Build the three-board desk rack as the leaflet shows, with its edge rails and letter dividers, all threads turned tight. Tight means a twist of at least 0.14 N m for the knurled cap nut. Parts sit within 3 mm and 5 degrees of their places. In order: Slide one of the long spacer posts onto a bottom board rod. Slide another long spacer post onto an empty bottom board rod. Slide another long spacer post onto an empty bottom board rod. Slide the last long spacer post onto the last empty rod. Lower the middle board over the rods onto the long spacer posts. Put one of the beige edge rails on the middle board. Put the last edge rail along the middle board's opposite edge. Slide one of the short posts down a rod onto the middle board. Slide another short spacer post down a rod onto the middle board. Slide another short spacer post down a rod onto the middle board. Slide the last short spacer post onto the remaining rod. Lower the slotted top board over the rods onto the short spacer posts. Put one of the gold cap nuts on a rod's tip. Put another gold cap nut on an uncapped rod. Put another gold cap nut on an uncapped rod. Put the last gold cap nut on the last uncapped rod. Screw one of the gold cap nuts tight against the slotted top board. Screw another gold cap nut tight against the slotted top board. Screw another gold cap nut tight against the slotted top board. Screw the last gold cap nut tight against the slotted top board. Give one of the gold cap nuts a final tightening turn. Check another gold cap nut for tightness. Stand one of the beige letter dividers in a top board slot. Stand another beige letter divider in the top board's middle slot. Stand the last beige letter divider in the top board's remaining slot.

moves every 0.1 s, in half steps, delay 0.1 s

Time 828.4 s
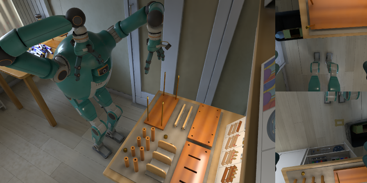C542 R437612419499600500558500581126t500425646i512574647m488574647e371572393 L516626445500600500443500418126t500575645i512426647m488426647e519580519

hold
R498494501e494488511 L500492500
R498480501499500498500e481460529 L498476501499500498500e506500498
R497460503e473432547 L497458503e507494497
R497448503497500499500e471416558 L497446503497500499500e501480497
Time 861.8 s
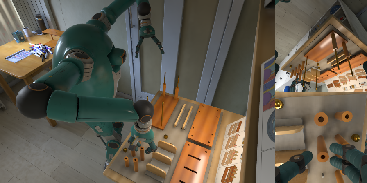C542 R495662345495600503412494548026t500478646i512521647m488521647e429576331 L511624472509587451599498515126t500575645i512426647m488426647e495566574

Rt500504500i500496500m500495500
Rt500505500i500495500
Rt500505500i500495500m500495500
Rt500505500i500495500m500494500
Rt500505500i500495500m500495500
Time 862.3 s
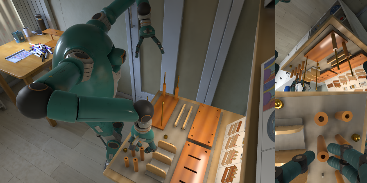C542 R495662345495600503412494548016t500483646i512517647m488516647e429576331 L511624472509587451599498515126t500575645i512426647m488426647e495566574

Rt500505500i500495500m500494500
Rt500503500i500494500m500494500
Rt500504499i500497499m500497499
Rt500510495i500493496m500493496
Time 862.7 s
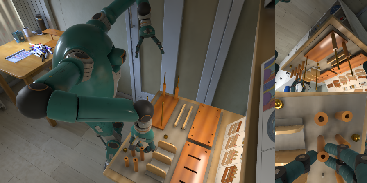C542 R495661345495600503412494548009t500486646i512513647m488511648e429576331 L511624472509587451599498515126t500575645i512426647m488426647e495566574

Rt500517492i500489494m500489494
R500498500t500517491i500488494m500488494
R500478500i500487495
R501454504
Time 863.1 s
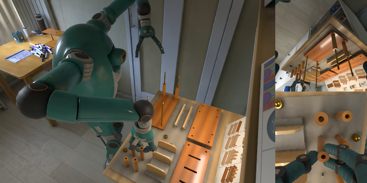C542 R495661345495600503412494548006t500488645i512512646m488510646e428576331 L511624472509587451599498515126t500575645i512426647m488426647e495566574

R511428517t500510496i500491497m500493497
R522412534
R533410554t500511496i500489496m500492497
R542416565t500513494i500488495m500490496
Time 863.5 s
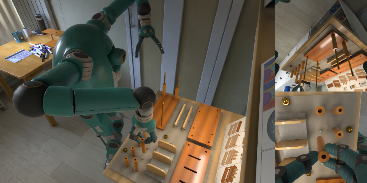C542 R498645350496600503412495548006t500488645i512513646m488510646e429575331 L511624472509587451599498515126t500575645i512426647m488426647e495566574

R547416572501500502500t500515493i500487495m500489496
R547418572i500486494e574494508
R545418573501500502500e576486514
R544418571501500502500t500513494i500488495m500491496
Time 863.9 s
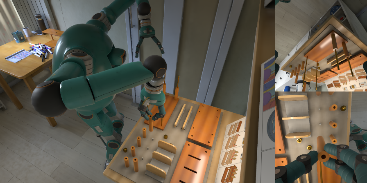C542 R508627365495600502412495548006t500488645i512512646m488510646e444573332 L511624472510587451599498515126t500575645i512426647m488426647e495566574

R540432566501500504500t500511495i500490496m500492497
R537440558m500493497
R535464551
R531486548503500501500t500510495
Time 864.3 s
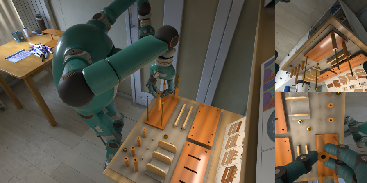C542 R516612379494600502413493548006t500488645i512513646m488510646e459571338 L511624472509587451599498515126t500575645i512426647m488426647e495566574

R526502539
R520508529
R510506515
hold
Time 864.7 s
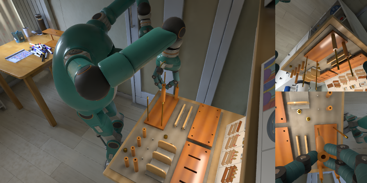C542 R521613387493600503413492548006t500488645i512512646m488510646e466571340 L511624472509587451599498515126t500575645i512426647m488426647e495566574

hold
hold
R499508503498500501500
R500516504496500501500
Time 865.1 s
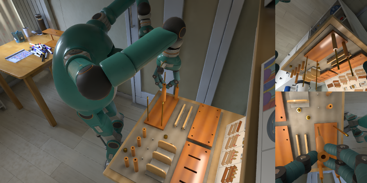C542 R521613387493600503413493548006t500488645i512512646m488510646e466571340 L511624472509587451599498515126t500575645i512426647m488426647e495566574

R499518503
R500514500
hold
R500502500
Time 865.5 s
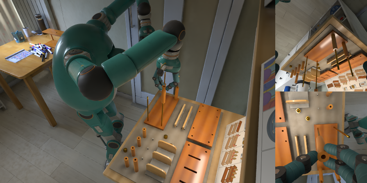C542 R521616387493600502413493548006t500488645i512512646m488510646e467571340 L511624472509587451599498515126t500575645i512426647m488426647e495566574

hold
hold
R500532500
R500566500
R499590498
